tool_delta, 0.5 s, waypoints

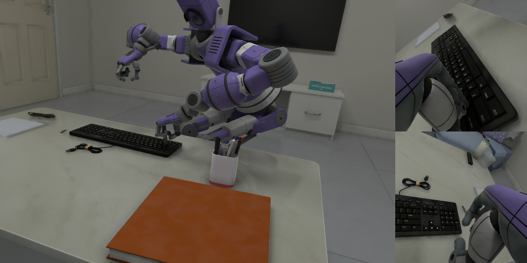R -281 228 1273, 0 100 0, -80 0 -60, 12, tips 17 28 106, 17 67 108, 6 43 74, -10 40 66. L -89 409 1065, -10 99 4, 93 11 -35, 0, tips 21 -44 80, 17 -47 124, 6 -44 74, -10 -40 66. Camera 890, 3 32 95, 100 -8 0

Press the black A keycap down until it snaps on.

R500500500500500500501t500500500i500499500m500500500r500500499 L500501508499499500500t500500500i499498501m500500500r500500500
